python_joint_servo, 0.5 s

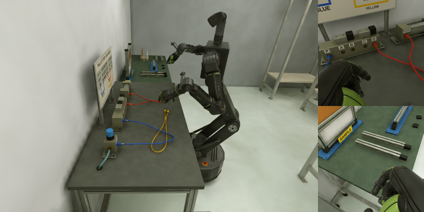R joints 54 60 -55 134 42 -94 137, 452 -223 1014, 39 47 -80, 49 -83 -25, 14, tips 17 27 106, 18 67 108, 7 43 74, -10 40 66, -22 39 60. L joints -22 28 64 125 75 -93 12, 275 443 977, 17 -47 -87, -94 -33 0, 60, tips 15 5 125, 15 -95 126, 6 -43 75, -10 -40 66, -21 -39 60. Torso joints 454. Base. Camera 19 1494 1540, 24 -84 -49, -95 -30 4
right.servo_j([0.950, 1.054, -0.963, 2.342, 0.738, -1.647, 2.383])
right.gripper.move(0.014)
right.move_thumb(0.017, 0.027, 0.106)
right.move_index(0.018, 0.067, 0.108)
right.move_middle(0.007, 0.043, 0.074)
right.move_ring(-0.010, 0.040, 0.066)
right.move_little(-0.022, 0.039, 0.060)
left.servo_j([-0.392, 0.492, 1.115, 2.182, 1.311, -1.623, 0.206])
left.gripper.move(0.060)
left.move_thumb(0.015, 0.005, 0.125)
left.move_index(0.015, -0.095, 0.126)
left.move_middle(0.006, -0.043, 0.075)
left.move_ring(-0.010, -0.040, 0.066)
left.move_little(-0.021, -0.039, 0.060)
torso.move(0.454)
base.move(0.000, 0.000, 0.000)

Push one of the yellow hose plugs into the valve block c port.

right.move_thumb(0.017, 0.026, 0.106)
right.move_middle(0.007, 0.044, 0.074)
right.move_ring(-0.010, 0.040, 0.065)
right.move_little(-0.021, 0.039, 0.060)
left.servo_j([-0.407, 0.387, 1.012, 2.137, 1.224, -1.518, 0.075])
left.gripper.move(0.035)
left.move_thumb(0.016, -0.018, 0.124)
left.move_index(0.016, -0.077, 0.126)
left.move_middle(0.006, -0.044, 0.072)
left.move_ring(-0.010, -0.040, 0.064)
left.move_little(-0.021, -0.039, 0.058)
